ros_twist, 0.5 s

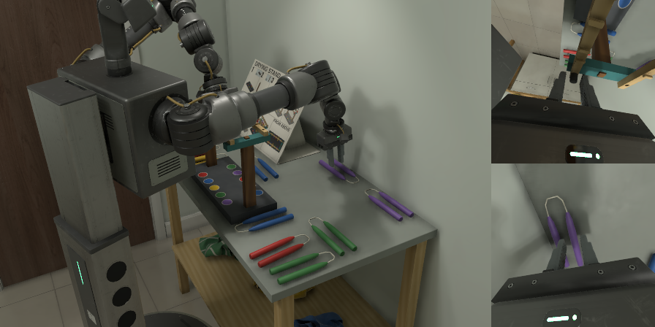R 676 -233 63, 12 -3 -99, -95 29 -12, 28. L 270 -157 291, -15 -50 -85, 96 -29 0, 28. Base. Camera -570 -1146 904, 59 65 -48, 72 -69 -4

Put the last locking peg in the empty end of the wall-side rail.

right_twist: {linear: {x: 0.000, y: 0.000, z: 0.000}, angular: {x: 0.00, y: 0.00, z: 0.00}}
right_gripper: {position: 0.028}
left_twist: {linear: {x: 0.007, y: 0.019, z: 0.032}, angular: {x: 0.00, y: 0.00, z: 0.00}}
left_gripper: {position: 0.028}
cmd_vel: {linear: {x: 0.000, y: 0.000}, angular: {z: 0.000}}
